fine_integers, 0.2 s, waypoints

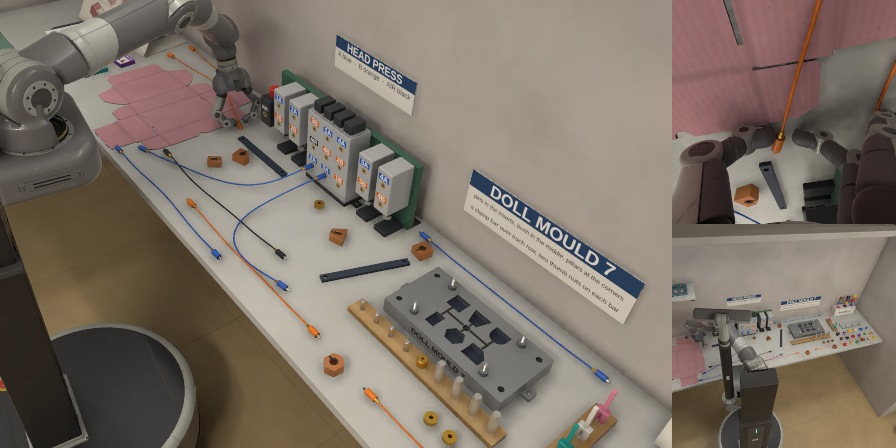R 655 353 6, 8 -22 -97, 99 -4 9, 19, tips 0 -22 158, 30 117 164, 0 20 160, -30 125 157. Base. Camera -28 -1224 1107, 42 62 -66, 86 -51 6
65483,35318,623,21210,20123,-1347,1924,0,-2246,15779,3034,11701,16362,0,2008,16001,-3034,12478,15691,0,0,0

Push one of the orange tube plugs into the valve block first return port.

65476,35234,205,21208,20142,-1328,1932,0,-2282,15823,3034,12301,15762,0,1976,16058,-3034,12508,15686,10,0,3
